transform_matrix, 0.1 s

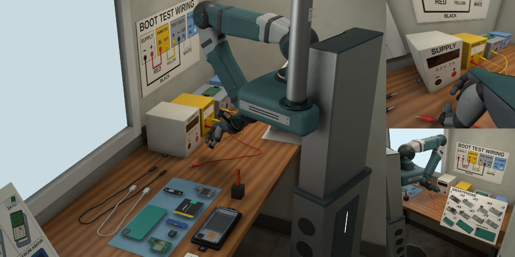R 379 84 886, 28 57 -77, 81 -58 -12, 11, tips 17 28 106, 17 66 108, 6 43 74. Base. Camera -764 1199 1755, 66 -61 -45, -69 -72 -4
matrix: 0.516 0.808 0.285 0.379 0.590 -0.576 0.566 0.084 0.621 -0.124 -0.774 0.886; gripper: 0.011; thumb: 0.017 0.028 0.106; index: 0.017 0.066 0.108; middle: 0.006 0.043 0.074
base: 0.000 0.000 0.000

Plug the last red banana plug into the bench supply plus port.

matrix: 0.380 0.864 0.330 0.352 0.629 -0.503 0.593 0.101 0.678 -0.018 -0.734 0.865; gripper: 0.012; index: 0.017 0.066 0.107
